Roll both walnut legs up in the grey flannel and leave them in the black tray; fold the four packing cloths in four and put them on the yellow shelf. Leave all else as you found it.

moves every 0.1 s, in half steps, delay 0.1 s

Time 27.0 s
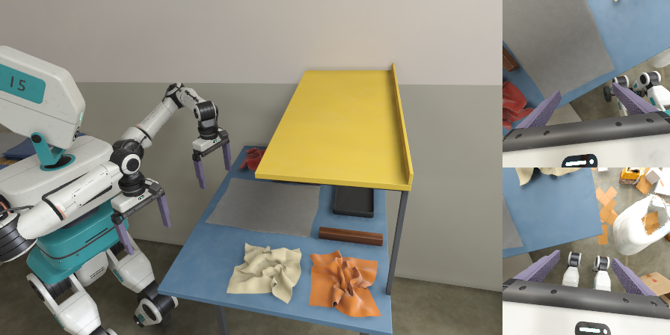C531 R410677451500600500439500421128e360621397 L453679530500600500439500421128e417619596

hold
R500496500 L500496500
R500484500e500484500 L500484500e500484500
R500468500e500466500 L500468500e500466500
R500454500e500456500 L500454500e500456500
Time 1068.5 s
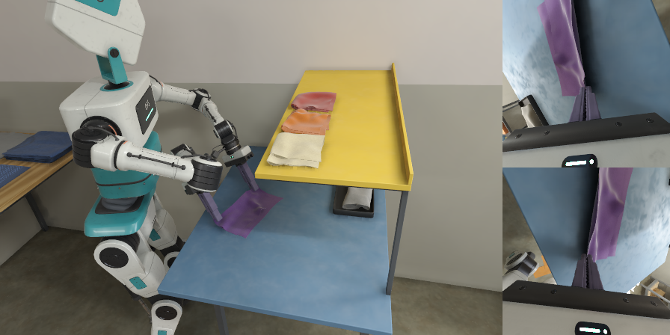C531 R454704501539587471570451447003e459626455 L487705544539587470430549552003e430638632

hold
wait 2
R500500500500500500520 L501500502502500499519
hold
L500498500500500500500
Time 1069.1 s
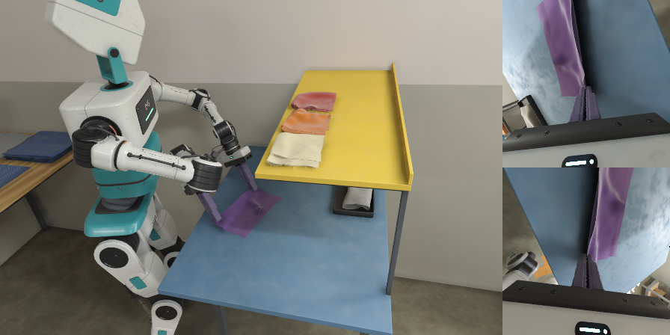C531 R454705501539587471570451447003e459627456 L487705545539587470430549553003e430638633

hold
hold
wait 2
R500498500501502502500 L502500499
R500492500503502503500 L502492499503502503500
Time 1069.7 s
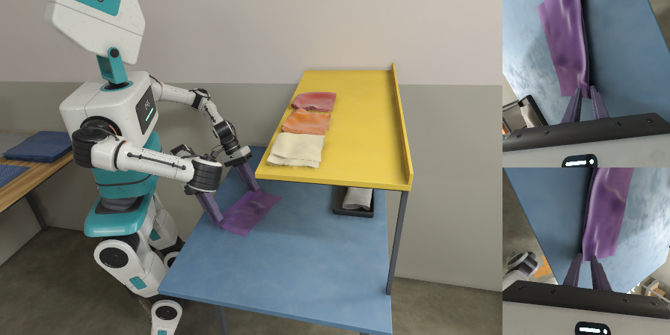C531 R453705501539587471570451447023e459627456 L487705545539587471430549553022e430638633

R501482502505500507500 L498480501506502506500
R499472503508500512500 L496470501508500510500
R497462503511500513500e503468467 L497462503509498514500
R499462503511494513522 L496462501509494514522
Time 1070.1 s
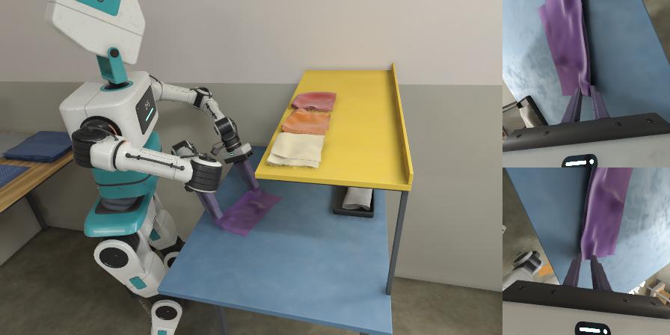C531 R453701501534590474572457445023e459624452 L486701545535590474429544555022e433636631

R507470502508484512500 L496470499505488515500
R518478498507478513500 L495478498503480516500
R530480494507476513500 L497480497503476514500
R539480491508476512500 L495482493501476515500
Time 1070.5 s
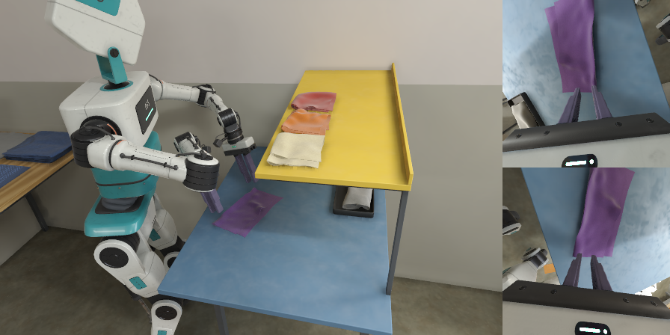C531 R455694502527595483581468450023e459617443 L486694545527594480420533550038e438633627

R549482489510474509500 L496482489501476515500
R553484488510474509500 L496484489503476514500
R554486485508474510500 L493486487503478514500
R553488488508474510500 L493488486500478513500
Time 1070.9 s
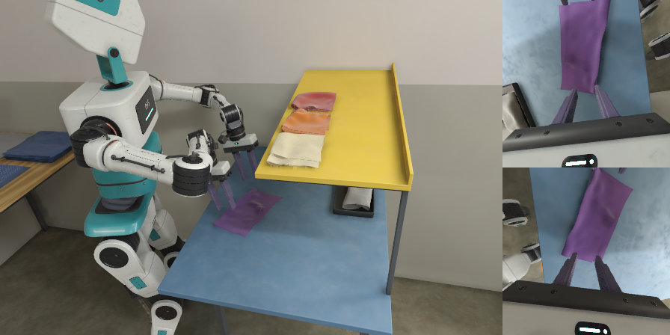C531 R465690499521598494591478465045e455611430 L485690543520597486409523534044e443632622

R549490489508476510500 L493490486500476513500
R541494490508474510500 L493494487500476513503
R532496493505474509500 L495498487502476512500
R524500496503472508500 L493500487501474508500
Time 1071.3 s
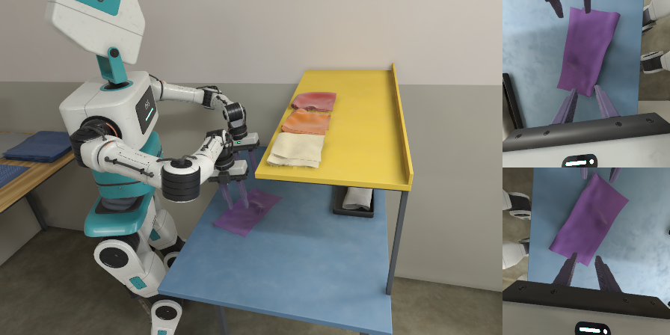C531 R474688497515599502597486480045e452609422 L483688540513599489403515520044e446632616

R522500497499472504500 L495500487498472505500
R520500497499472503500 L493500487496472501500
R522500501498472501500 L493500487496472501500
R522502503498472501500e509490514 L492502488496472501500
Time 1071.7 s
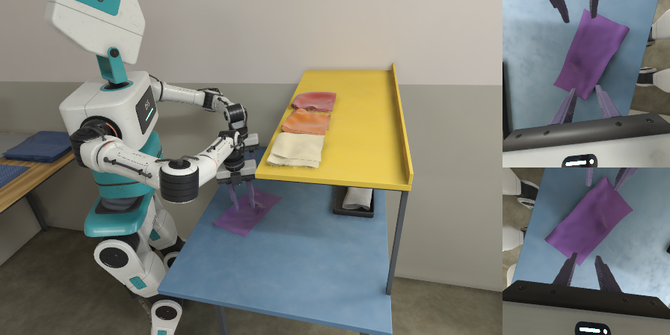C531 R480688496508599506600492500045e451609422 L482688538509599490400509500047e447633612

R521502505496470501500e510492516 L492502488497470503500e501504491
R519502506497470503500e510496518 L492502488497472503500
R519502506499472503500e507502514 L491502486496472501500
R520504508498472501500e507506514 L487506488497472503500
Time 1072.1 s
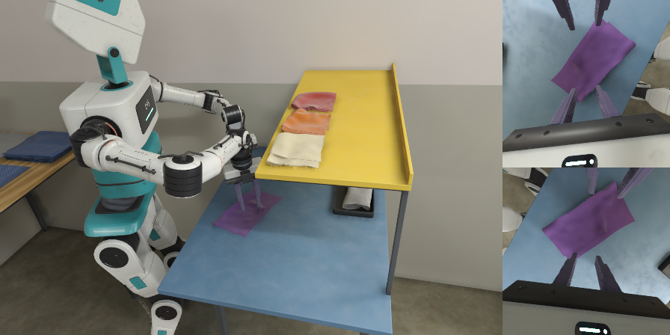C531 R485688497505600506597494525045e453607425 L480688535510599490403508475047e447635611

R520504510498472501500e508502518 L488504489499472503500
R517506513499472503500e513500525 L488506489498472501500
R518506515499472503500 L487506486496472501500
R516508516498472501500 L485508486497472503500
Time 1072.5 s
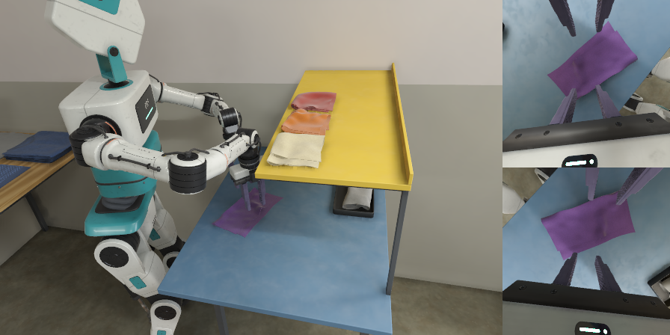C531 R489689499502600505589496545045e456608429 L477689532511599490411506455047e447637608

R516506516498472501500 L487506488496470501500
R512510517496472501500 L483510487496472501500
R511512519497472503500 L483512487497472503500
R511514519499472503500 L485512488497472503500
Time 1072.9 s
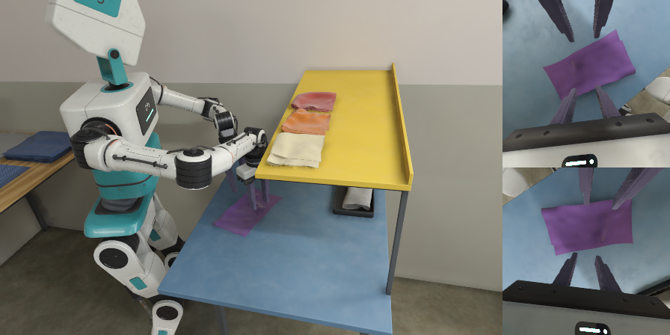C531 R492691503500600504577498564045e458609435 L474691529512599490423503436047e446642606

R508512518498474501500 L486514490498474501500
R506510517498480501500 L488512491498480501500
R504508511500486500500 L491510493499486503500
R502506506500492500500 L494504496498492501500
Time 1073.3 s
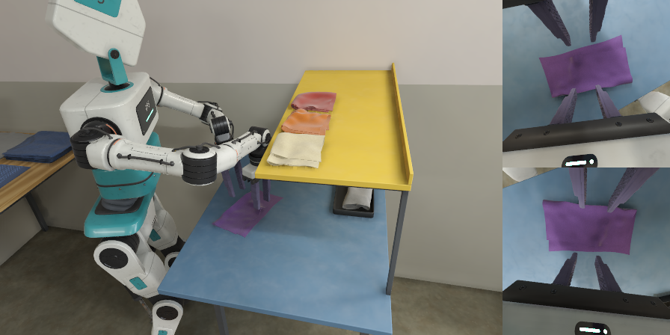C531 R494694507497600502564501577045e460611442 L471694527512599491436501423047e444645604

hold
L500500500500500500500
hold
hold
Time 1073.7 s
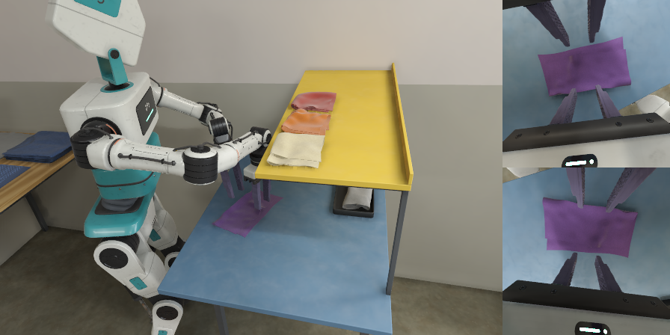C531 R494694508497600501561501579045e460612443 L470694526512599490439500421047e444646603

R499506503 L500506500
R498512505500498500500 L500510500500498500500
R494518508 L499514498
R494520508502496499500 L499518498500498500500
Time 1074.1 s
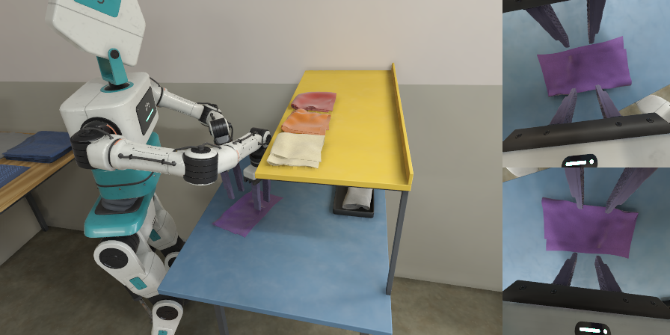C531 R494696508497600501560501580045e460612443 L470695526512599491440500420047e444646603

R494522506 L499520498500496500500
R495524504500498500500 L499518498
R497522503500498500500 L499516498500498500500
R501520502 L500516500
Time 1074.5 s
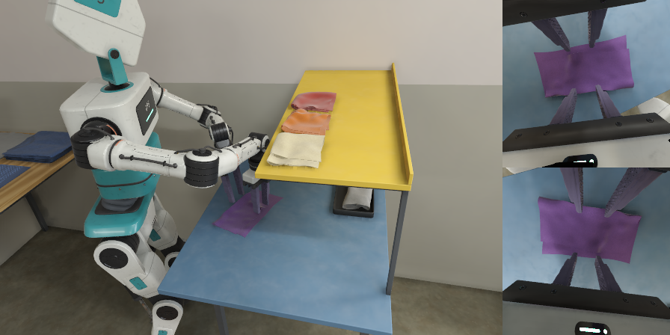C531 R493701509497600502559500581045e460615444 L470699526512599491441500419047e443648603

R501518502 L500514500
R500516500 L500514500
R500514500 L500512500
R500512500 L500508500
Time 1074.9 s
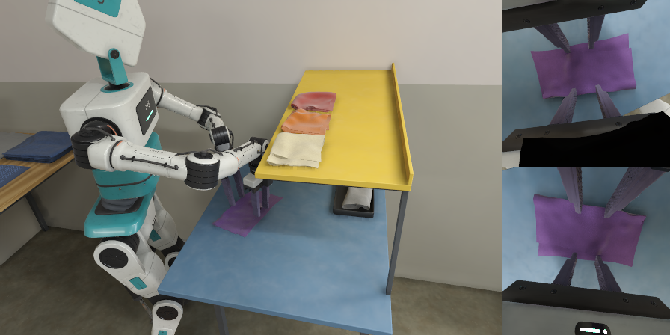C531 R493705510497600502558500581045e460617445 L470703525512599491442500419047e442649603

R500508500 L501506502
R500504500
L500502500
hold
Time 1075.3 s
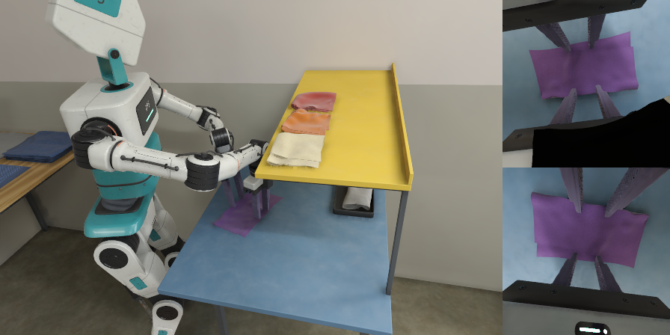C531 R493706510497600502558500581045e460618445 L470704526512599491442500419047e441650603

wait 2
R500504500 L500506500
R500512500 L498520501
R500518500 L498530501
R500520500 L498530501500500500497
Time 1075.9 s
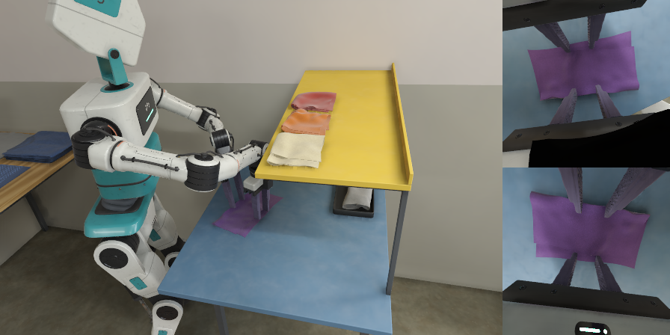C531 R493708510497600502558500581045e460619445 L470706526512599491442500419047e441650603

R501516497 L500522500
R501518497 L499520503
R499514498 L499518503501500502496
L499516503
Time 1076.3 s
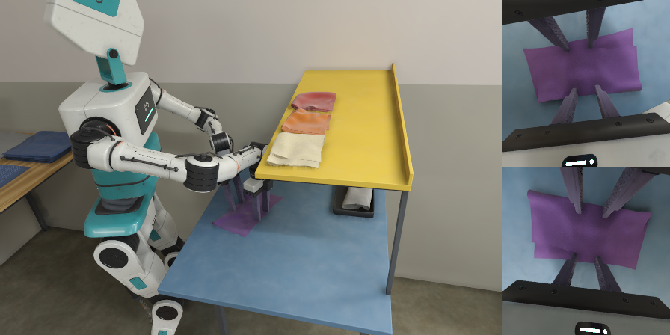C531 R493709510497600502558500581045e460620446 L470708525513599490442500419044e440651603

R501512497 L501512504503498501503
hold
R501510497500500500497 L501512502500500500497
L499510503
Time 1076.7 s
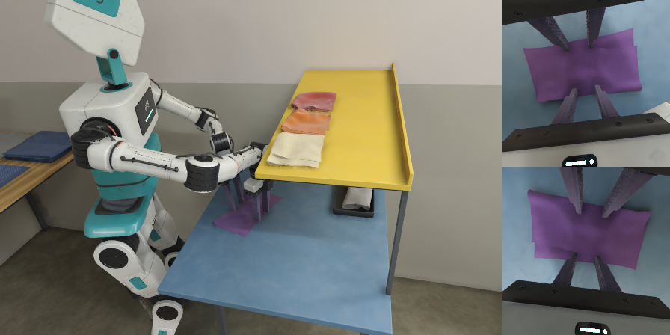C531 R493709510497600502558500581045e460620446 L470708525513599491442500419046e440652603

hold
hold
R499510498500500500497 L501512502
hold
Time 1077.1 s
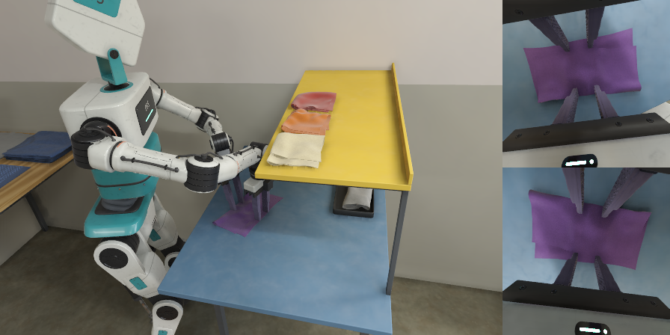C531 R493709510497600502558500581042e460620446 L470708525513599490442500419040e440652603

R499510498500500500497 L499512503503500501496
hold
hold
hold
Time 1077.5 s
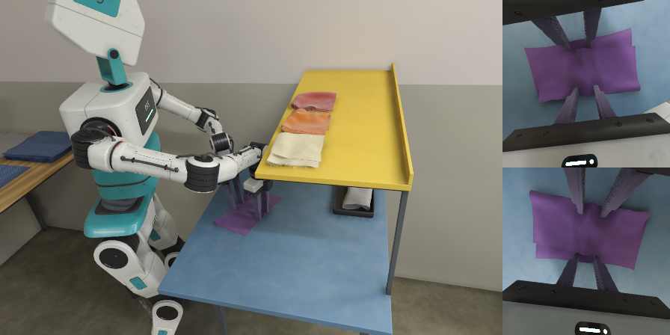C531 R493709510498600502558500581037e460620445 L470708525513599491442500419037e440652603

R499510498500500500495 L499512503500500500495
hold
hold
R501512497
R501512497500500500495 L499512503503500501494
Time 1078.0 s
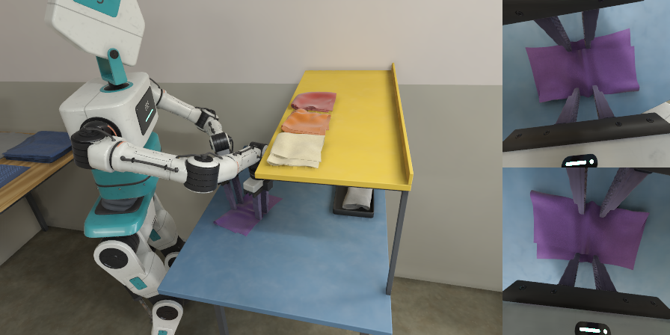C531 R493709510498600502558499581032e460620445 L470708525513599490442500419032e440652603

hold
R499510498
hold
R499510498498500501494 L499510504501498502495
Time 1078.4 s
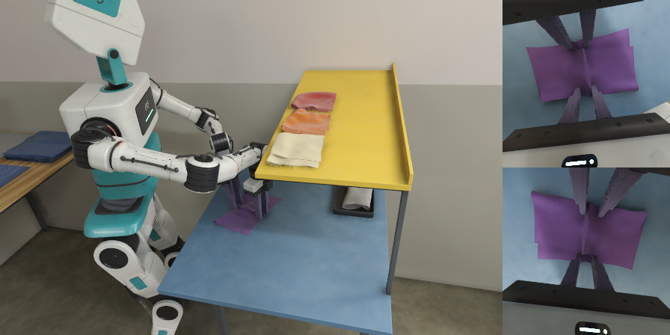C531 R493709510498600503558499581027e460620445 L470708525513599491442500419027e440652603

hold
hold
L499512503
R501512496501500502495 L499512503501500502495
hold
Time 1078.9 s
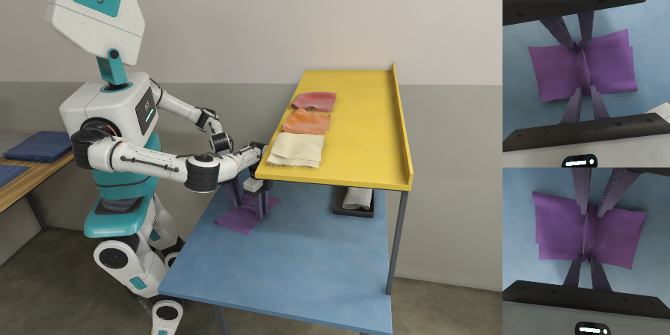C531 R493709510498600502558500581022e460620446 L470708525513599491442500418022e440652603

hold
hold
R501510496497500499495 L499512503503500501494
R501512496
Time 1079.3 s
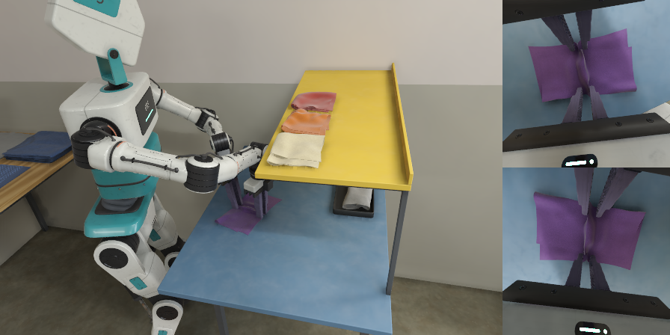C531 R493709510497600503558499581017e460620446 L470708525513599491442500418018e440652603

hold
hold
R501512496500500500494 L499512503500500500494
R501512496500500500494 L499512503500500500494
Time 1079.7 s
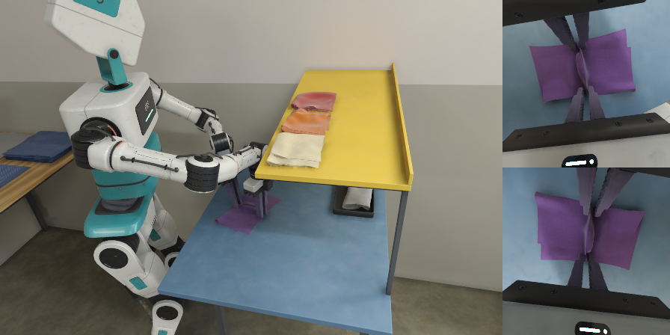C531 R493709510498600502558500581012e460620446 L470708525513599491442500418012e440652603

hold
hold
L499514504
hold
hold
L499512504
hold
hold
hold
L499514504
hold
hold
L499512504
hold
hold
L499514504
hold
hold
L499512504
hold
hold
L499514504
hold
hold
L499512504
hold
hold
L499514504
hold
hold
L499512504
hold
hold
L499514504
hold
hold
L499512504
hold
hold
L499514504
hold
hold
L499512504
hold
hold
L499514504
hold
hold
L499512504
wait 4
R501510496
R501508496 L499508504
R501504496 L499504504
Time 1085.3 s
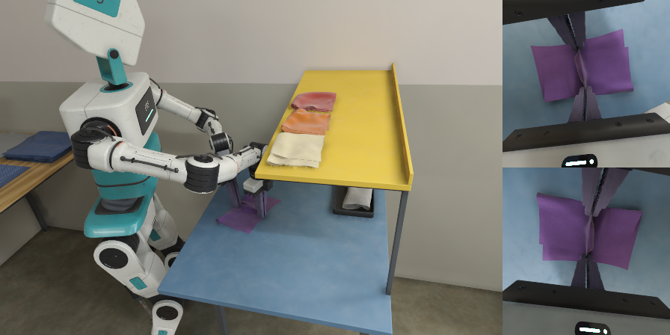C531 R493709510498600503558499581004e460620445 L470708525513599490442500419004e440652603

R501498497498500501500 L499500504
R501492497 L501494504
R499486498 L501486502
R497480499501500502500 L499480503501502502500
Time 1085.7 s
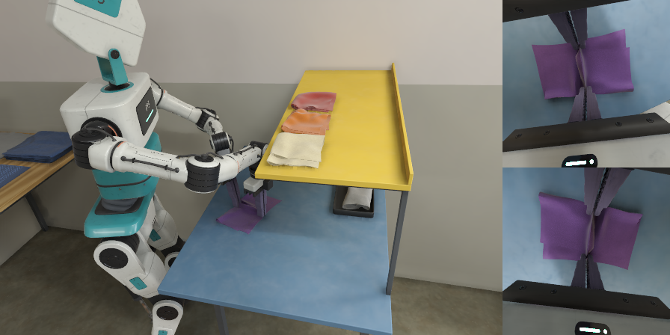C531 R493708510497600502558500581004e460619445 L470708526513599491442500418004e440652603

R496478501 L497476503
R496474501 L498476505
R496472501499502503500 L498474505
R496472501 L498472505502502499500
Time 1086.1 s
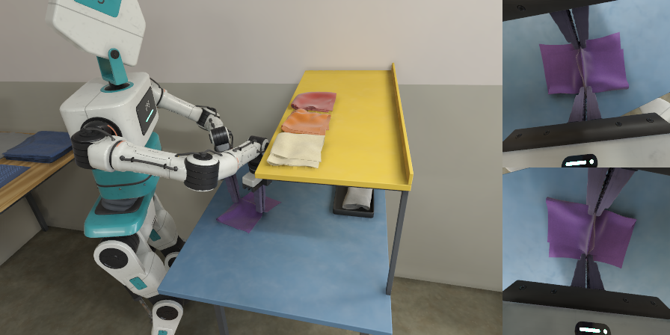C531 R492702510496600502558500581004e460617444 L469702527512599491441500419004e441650604

R492472501501506502500 L496472508502506499500
R492470501503510501500 L496472508502510499500
R492468501504512501500 L496470508502512499500
R489468500504512501500 L496468508502512499500
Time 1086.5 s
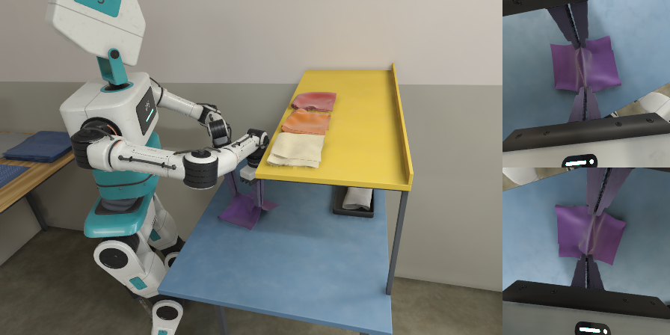C531 R490696510495600504563500578004e460614442 L469696528512599492437501422004e442647605

R489468498505512502500 L494466508502512499500
R487468500503512503500e497480484 L495466510502512499500e515468512
R487466500503512501500 L500466511502514499500e520456516
R489466500504512501500 L500466511502514499500e517462513
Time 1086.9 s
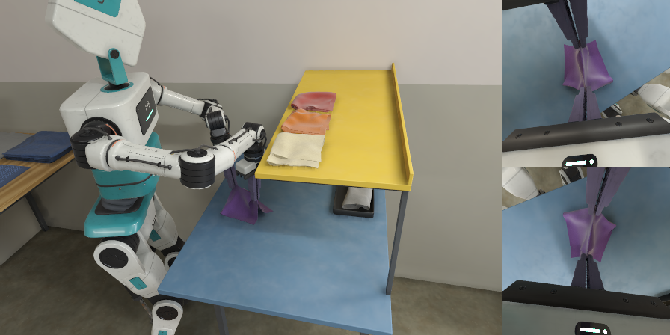C531 R488688510495600507570498572004e459611438 L468688530513599492430503428004e445643606

R489466500506516500500 L501466508503516497500e513472508
R491466499505522496500 L503464509504520494500e515462507
R489464500506524494500 L506466511506524494500e517452511
R489464500506524494495 L508464510506526494500e514456510
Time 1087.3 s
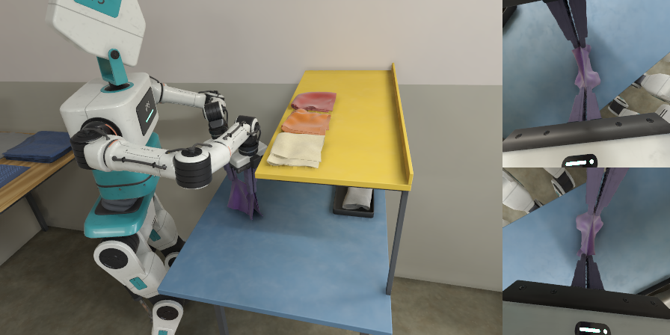C531 R486682510497599511577495563004e458608434 L468682532514599492423506437004e448635609

R490464497507524495500 L510464509506526494500e511464507
R489464500507524495500 L512464511506524494500e510460509
R491466499506524494500 L512466511506522494500e509454514
R491470499504520494500 L510470509504520494500e506460511
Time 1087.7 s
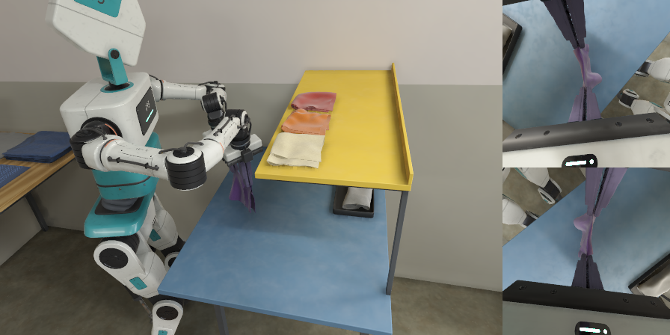C531 R483673510506598517588487545003e455604428 L471673534518598494412514455004e451625611

R493478498503514497500 L509476507503516497500
R497484497504510499500 L506484506503510497500
R497492499502506499500
hold
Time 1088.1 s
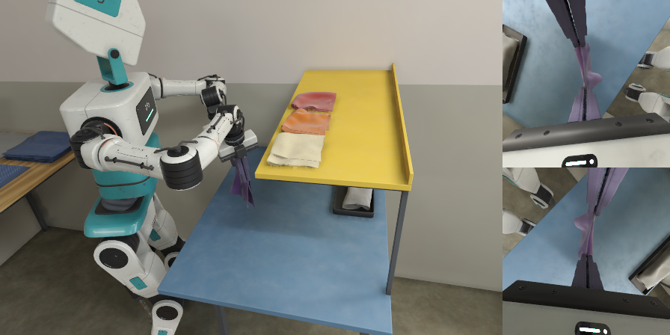C531 R482668509510598519592483536003e453602425 L472668536521598494408518465004e452619613

hold
hold
hold
hold
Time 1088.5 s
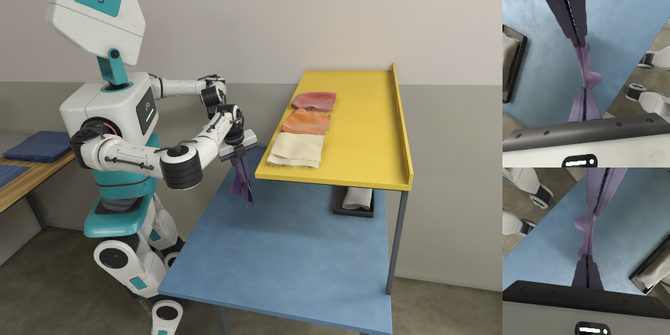C531 R482668509510598518592484535003e453602425 L472668536521598494408518465004e452619613

hold
hold
B500500509
B500500525
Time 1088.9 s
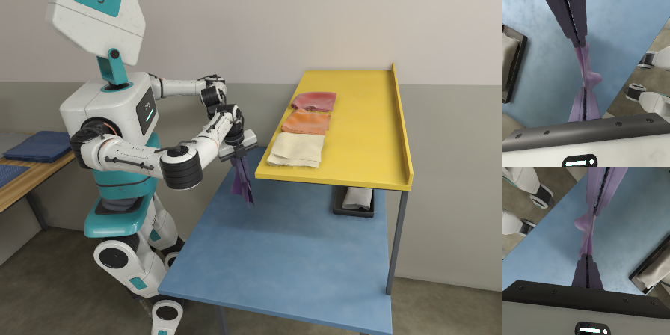C531 R482668509510598519592484536003e453602425 L472668536521598495408518465004e452619613

R501500502 L501500502 B500500542
R501500504 L501498504 B500500550
B500500547
L500500500 B500500534
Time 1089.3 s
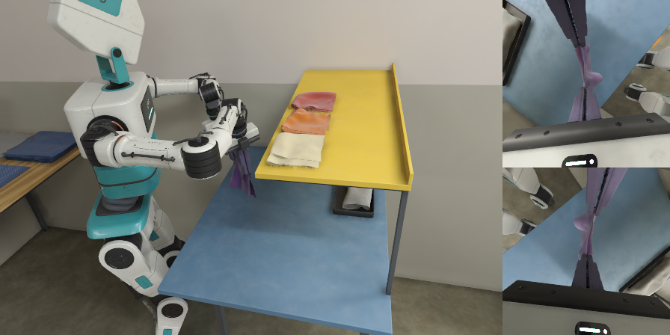C531 R483668522508598519588484545003e464602434 L470668547521598497412518455004e441619621

B500500515
R501500496
L501500497
hold
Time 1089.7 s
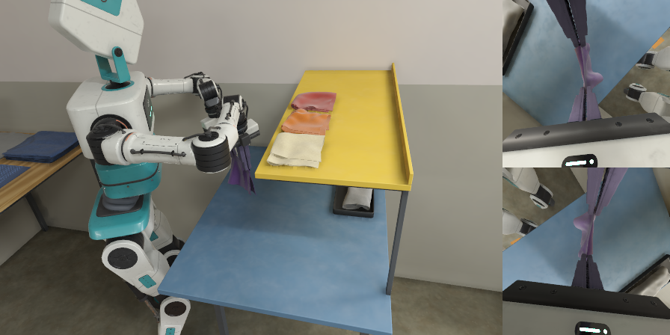C531 R483668528507598520585484550003e469602440 L469668553522598498415518450004e435619625

hold
hold
hold
hold
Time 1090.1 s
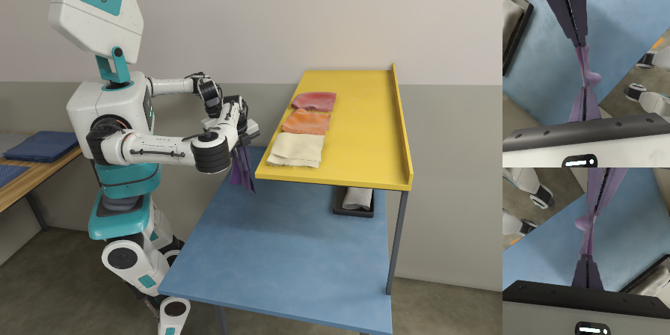C531 R483668528507598520585484550003e469602440 L469668553522598498415518450004e435619625

R500492500e500492500 L500492500e500492500
R500478500e500478500 L500478500e500478500
R500466500e500466500 L500466500e500466500
R500468500e500466500 L500468500e500466500
